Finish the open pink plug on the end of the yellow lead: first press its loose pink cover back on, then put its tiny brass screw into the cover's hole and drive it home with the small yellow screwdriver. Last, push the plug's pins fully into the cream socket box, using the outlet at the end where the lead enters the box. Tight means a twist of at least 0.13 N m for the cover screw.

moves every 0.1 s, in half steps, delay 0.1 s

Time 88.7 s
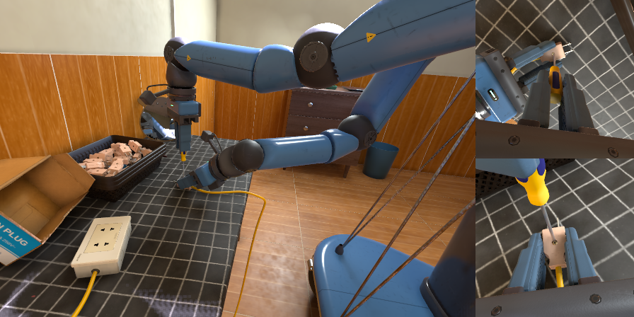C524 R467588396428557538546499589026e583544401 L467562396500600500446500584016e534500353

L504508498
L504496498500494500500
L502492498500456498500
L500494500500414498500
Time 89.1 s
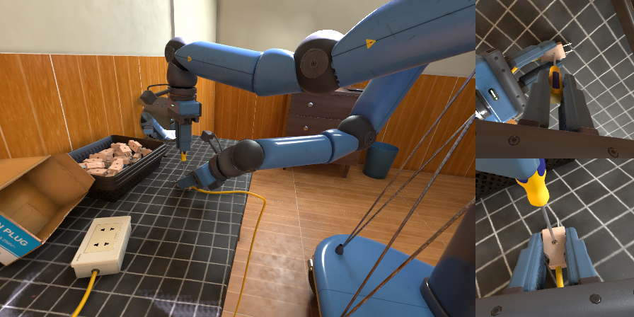C524 R467588396428557538546499589026e584544401 L467562396500600500444500583016e535502352

L500498500500394500500
L500500500500390500500
L502500498500390500500
L502498498500392500500
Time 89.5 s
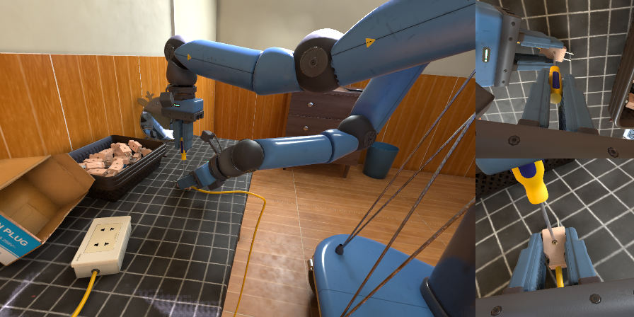C524 R467588396428557538546499589026e584544401 L467561396500600500403500525016e534501353

L502500500500392500500
L500500500500398500500
L500502500500436500500
L500504500
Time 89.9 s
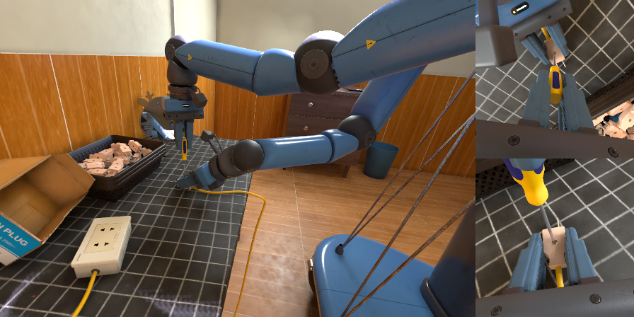C524 R467588396428557538546499589026e584544401 L467561396500600500415500447016e535502352

hold
hold
hold
L500502500
hold
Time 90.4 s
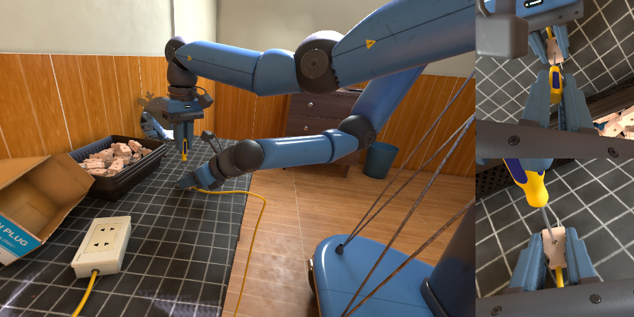C524 R467588396428557538546499589026e584544401 L467561396500600500420500440016e535502352

L498506500
L498510500
L500508500500498500500
hold
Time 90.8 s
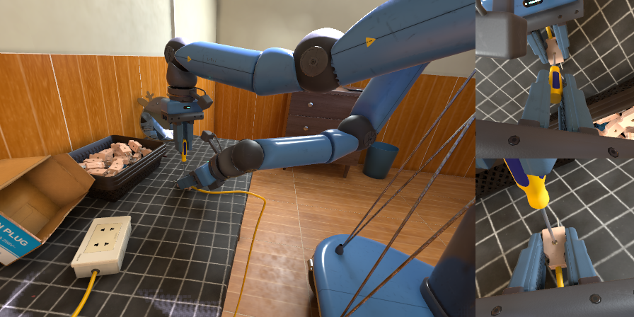C524 R467588396428557538546499589026e583544401 L467562396500600500420500440016e534501353

hold
L500512500
L502516498500508500500
L502520498500546500500
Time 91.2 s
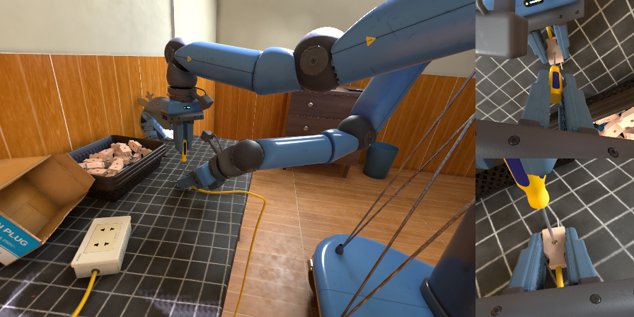C524 R467588396428557538546499589026e583544401 L467562396500600500421500439016e534501353

L500522500500588500500
L500524500500606500500
L500524500500610500500
L502524498500612500500
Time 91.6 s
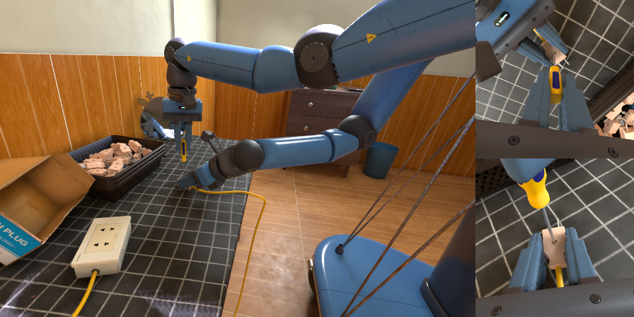C524 R467588396428557538546499589026e583544401 L467562396500600500400500499016e534500353

L502524498500612500500
L502524498500612500500
L502524498498612500500
L502524498498614500500
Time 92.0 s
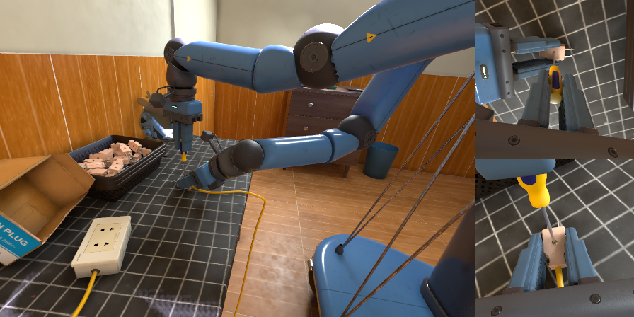C524 R467588396428557539547499588026e583544401 L467562397500600501424500565016e534500353

L502524498500614502500
L502524498500612502500
L502522500500604500500
L502522500500566498500
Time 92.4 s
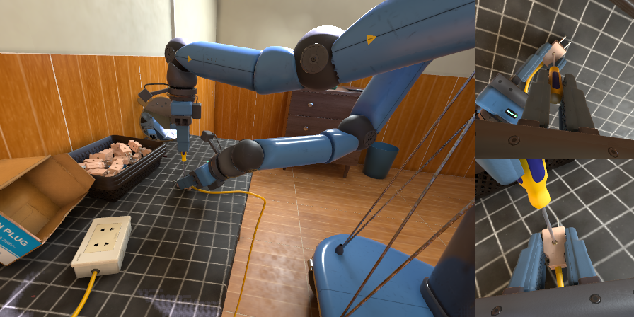C524 R467588396428557539547499588026e583544401 L467562396500600500498500600016e534501353

L502522500500524500500
hold
hold
L504496500
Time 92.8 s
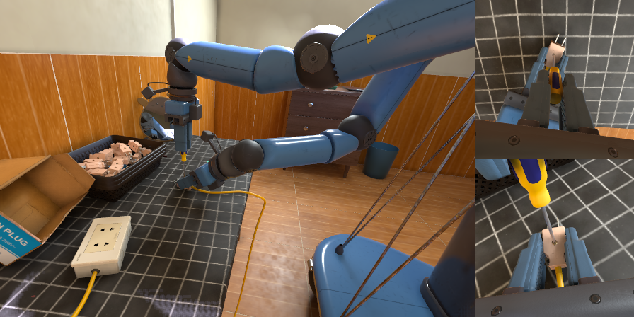C524 R467588396428557539547499588026e583544401 L467562397499600500526501597016e534500353

L502472496
L488458485501502506500
R500500504 L475460471502500516500
R494496521 L465478454501500524500
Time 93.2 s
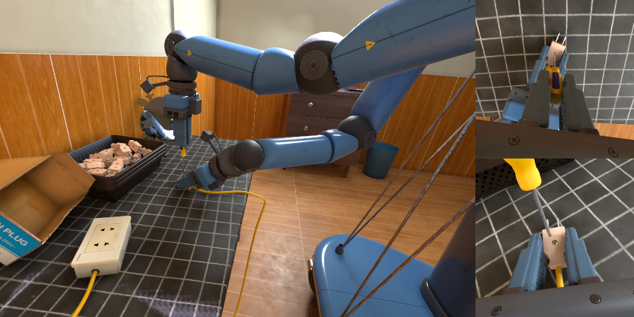C524 R467588396428557538546499589026e584544401 L465556394496600500527501596016e536506351

R486490540 L460492446501500530500
R478490559500498500500 L471508453502496538500
R476494571500496500500 L488520465505492544500
R476496575500496502500 L508532479507490547500
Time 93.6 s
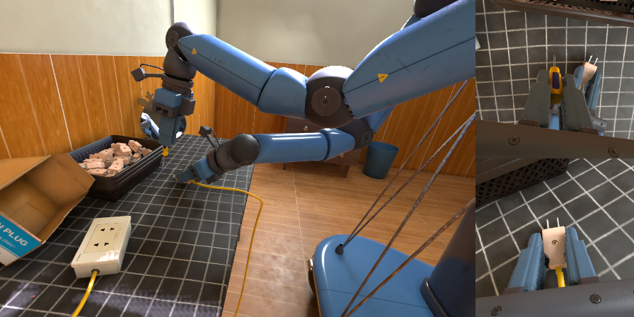C524 R464587404428558538546499589026e583544404 L459555385475597502525505597016e540517345

R478498573500496502500 L521538486509488549500
R482504558 L527542487510488551500
R486508540 L527542489512488551500
R494506521 L523542489514488551500
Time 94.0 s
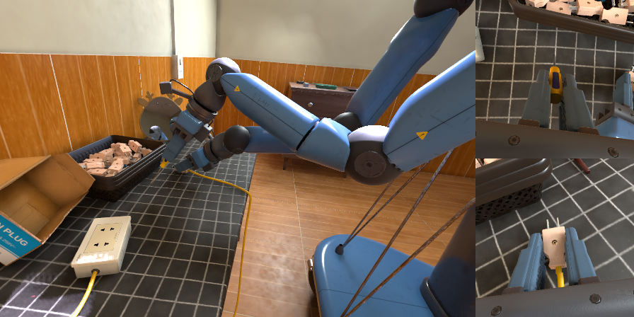C524 R459587419426558536543500590026e581544409 L462563381442581504515506599016e560537336

R499502506 L517538492513490547500
L504534498507496531500
L490532499504500514500
L476530501
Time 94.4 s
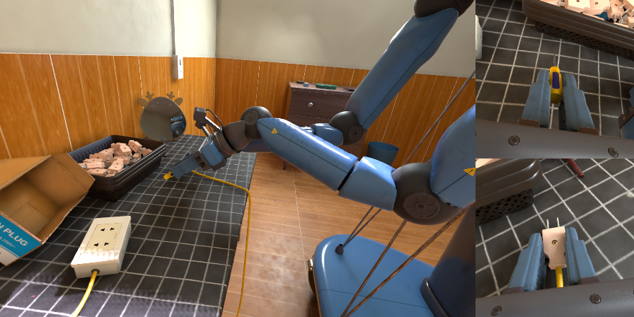C524 R459587422426557536543499590026e580543410 L465571379419558506507501600016e576546328

L470524501
L480514502
hold
hold
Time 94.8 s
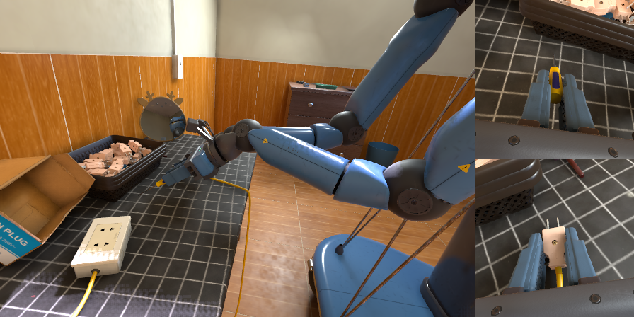C524 R458588422426557536544499590026e580543410 L460576379418557506507500600016e573545329

hold
hold
L500500500
hold
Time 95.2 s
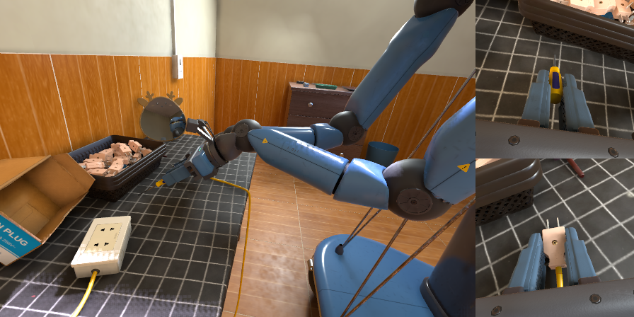C524 R458588422426557536544499590026e580543410 L460576379418557506508500600016e573545329

hold
L506508499500500500509
L510516499
L514524498
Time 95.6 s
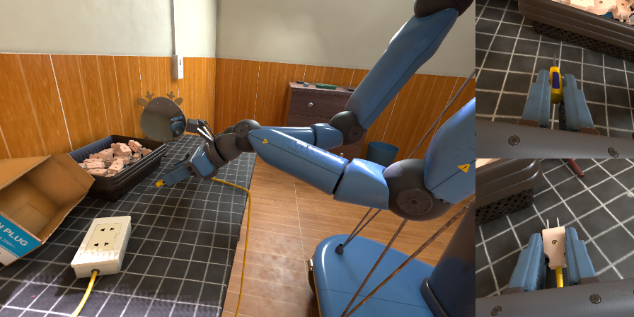C524 R458588422426557536544499590026e580543410 L460576379418557506508500600016e574545329

L512526499
L510522499
L510520499
L508522499
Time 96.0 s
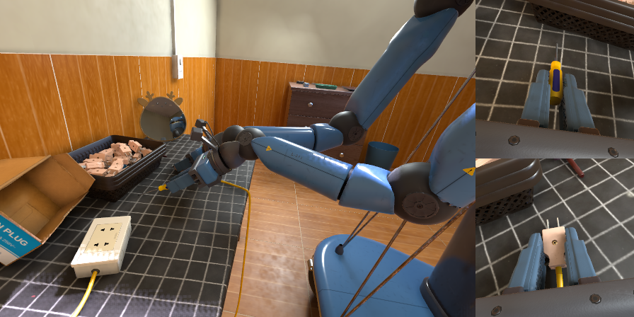C524 R458588422426557536544499590026e580543410 L463581379418557506508500600016e576546328

L506522499
L506522499
L506520499
L504514500
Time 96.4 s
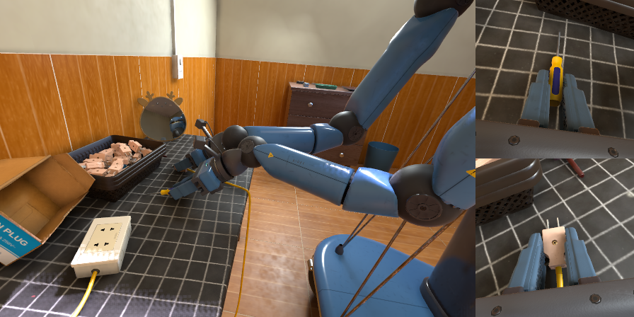C524 R458588422426557536544499590026e580543410 L464586379418557506508500600016e577546328

hold
hold
hold
R500500500500500500517 L500498500500500500516
hold
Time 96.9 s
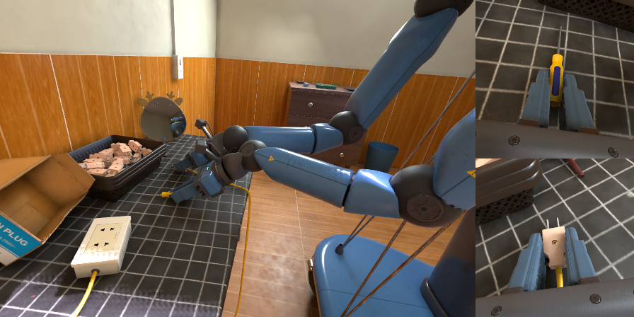C524 R458588422426557536544499590026e580543410 L465588379418557506508500600016e577546328

hold
L500500500
hold
hold
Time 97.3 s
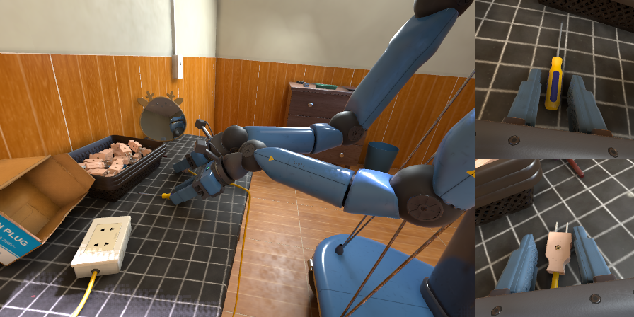C524 R458588422426557536544499590043e580543410 L465588379418557506508500600032e577546328

hold
hold
hold
hold
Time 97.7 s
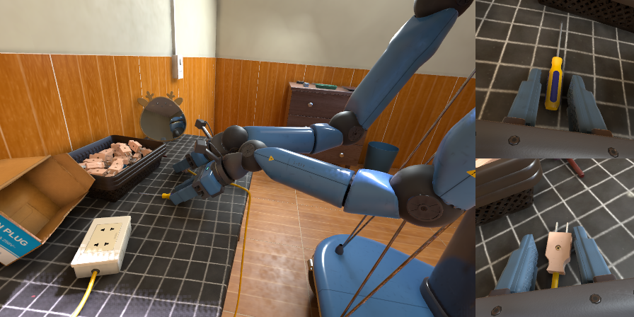C524 R458588422426557536544499590043e580543410 L465588379418557506508500600032e577546328

hold
hold
R498482502 L500472496
R498468502500500498500 L502446486
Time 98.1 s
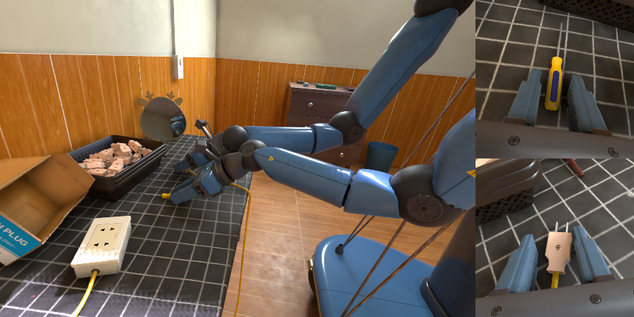C524 R458586422426557536543499590043e580543410 L465586379418557506508500600032e577546327

R496474502494500487500 L507440457
R494488503489500475500 L515448434506500499500
R492496503485498470500 L528456441530504497500
R492502503482498466503 L539460455552508494500
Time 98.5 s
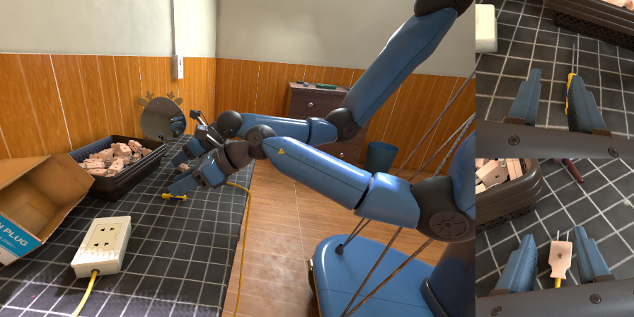C524 R457583423434568532543499590043e577541411 L467575369419557510508495600032e581549322

R492502503482500464500 L546460465561510491500
R492502503482500464500 L549458468561512489500
R492502503484500464500 L551458468561512485500
R492500505484500464500 L551460468560512481500
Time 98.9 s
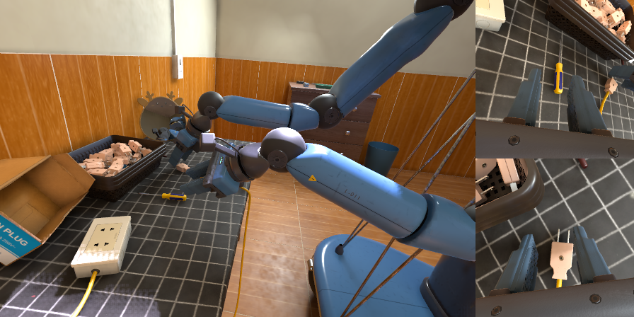C524 R456584423455587521542500591046e564533413 L478566361425552541513451586032e594552311

R494500503482500464500 L551460468558514478500
R494498503482500468500 L547462471552516476500
R496496502490500479500 L530474483532510484500
R500498502 L511490495513504493500
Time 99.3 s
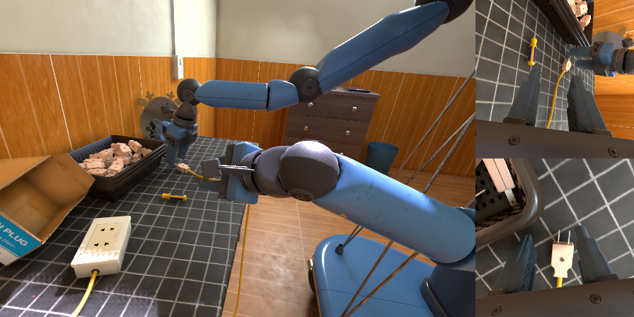C524 R454584424478597510542500591046e548517416 L488558354438541567510420559032e602552308

L502500500
hold
hold
hold
R508508503498528496494
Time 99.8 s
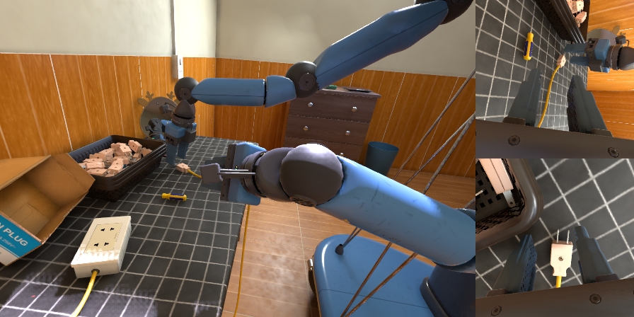C524 R454584424480597510542500591046e545513417 L489557354439541568509418557032e602552308

R517520506493552491500
R515526504495538492500
R506526501
R502516500
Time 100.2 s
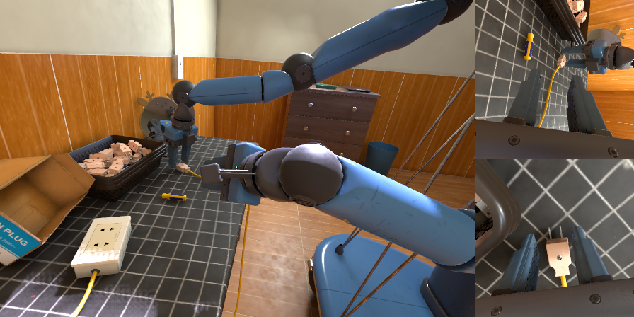C524 R457588425486598511563500577040e542508417 L489557354439541568509418557032e602552308

hold
R500500500
R500500500
hold
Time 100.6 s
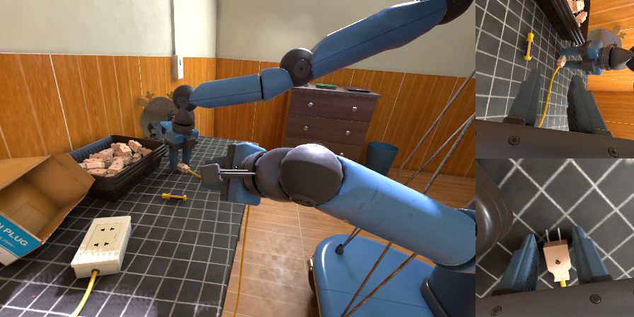C524 R457590425487598511564500577040e540506417 L489557354439541568509418557032e602552308

hold
R500500500500500500461
hold
R500498500
hold
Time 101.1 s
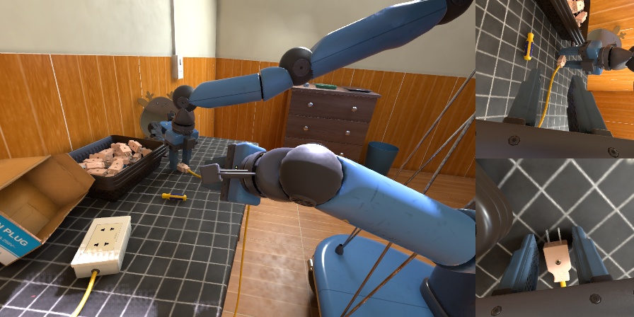C524 R457590425487598511564500577039e540505417 L489557354439541568509418557032e602552308

hold
hold
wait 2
R500474496 L497504506
R502450486498498500500 L491508511
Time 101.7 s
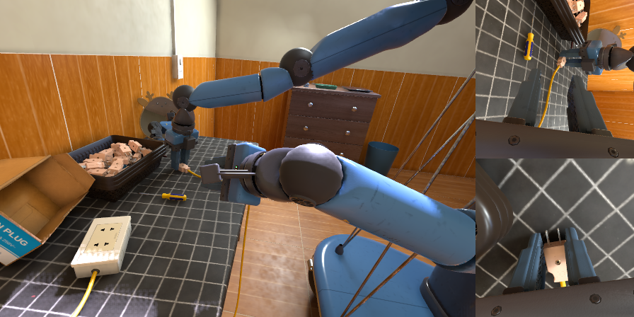C524 R457590425487598511564500577026e540506417 L489558354439541568509418557032e602552308

R511452455486490504500 L489510511
R516464424475478507500 L489510511
R520472403471472507500 L491510511
R521474395469472509500 L491510511
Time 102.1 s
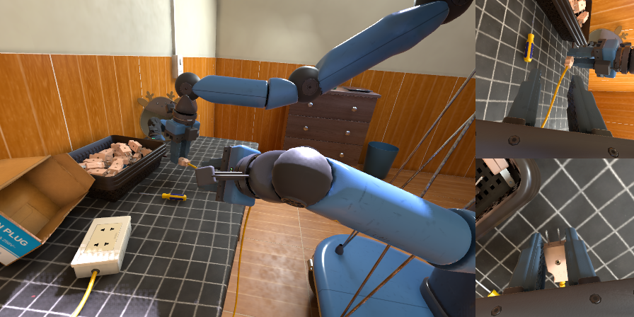C524 R458580415483599500557509582026e548518415 L486560356439541568509418557032e600552308

R520474393467472512500 L489510511
R521474395467472512500 L489510511
R520474393469472513500 L491510511
R520474393470474515500 L491508511
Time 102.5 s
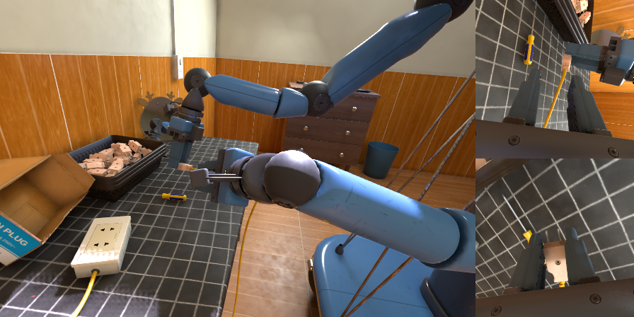C524 R463575393478594474537533587026e555526412 L484562359439541568509418557032e598552309

R520472393468474518500 L489510511
R520472403470476517500 L489510511
R514482440481486510500 L486512518
L482512522
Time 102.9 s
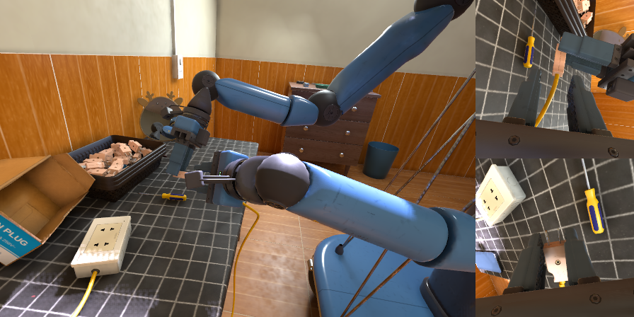C524 R467569370474583450515555582026e561531408 L482564361439541568509418557032e596552309

L480512522
R500500500 L480512522
L480512522
L480512520500500502468
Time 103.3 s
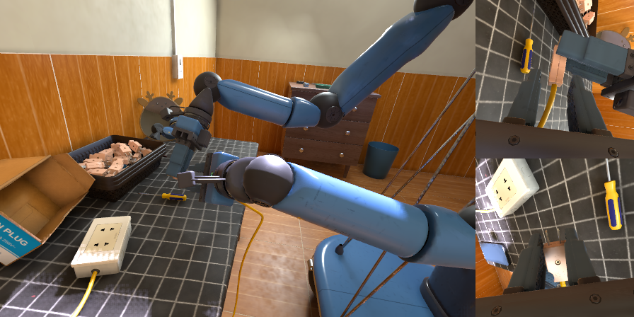C524 R468568368474581447513558581026e562531408 L478567366439541568509418557032e591552310

L487508513
hold
hold
hold
